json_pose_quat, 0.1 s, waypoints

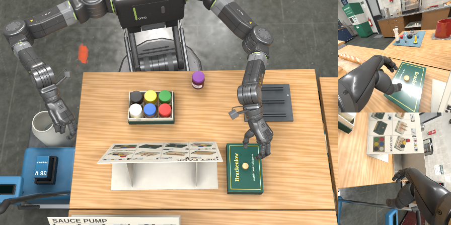R 562 -401 171, 33 -37 -87, 75 67 0, 60, tips 15 9 125, 24 84 125, 6 84 125, -10 41 66, -21 39 59. L 755 277 138, 34 -28 -90, -81 -57 -14, 42, tips 15 -18 125, 24 -75 125, 6 -75 125, -10 -40 66, -21 -39 60. Base. Camera 1119 -21 1530, -38 1 -93, 16 99 -5
{"right": {"position": [0.562, -0.401, 0.171], "rotation": [0.231, 0.395, 0.883, -0.105], "gripper": 0.060, "thumb": [0.015, 0.009, 0.125], "index": [0.024, 0.084, 0.125], "middle": [0.006, 0.084, 0.125], "ring": [-0.010, 0.041, 0.066], "little": [-0.021, 0.039, 0.059]}, "left": {"position": [0.755, 0.277, 0.138], "rotation": [0.040, 0.856, -0.464, 0.223], "gripper": 0.042, "thumb": [0.015, -0.018, 0.125], "index": [0.024, -0.075, 0.125], "middle": [0.006, -0.075, 0.125], "ring": [-0.010, -0.040, 0.066], "little": [-0.021, -0.039, 0.060]}, "base": [0.000, 0.000, 0.000]}

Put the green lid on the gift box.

{"right": {"position": [0.563, -0.401, 0.170], "rotation": [0.229, 0.395, 0.884, -0.103], "little": [-0.022, 0.039, 0.059]}, "left": {"position": [0.773, 0.265, 0.136], "rotation": [0.066, 0.886, -0.393, 0.238], "index": [0.024, -0.074, 0.126], "ring": [-0.010, -0.040, 0.067]}, "base": [0.001, 0.000, 0.000]}
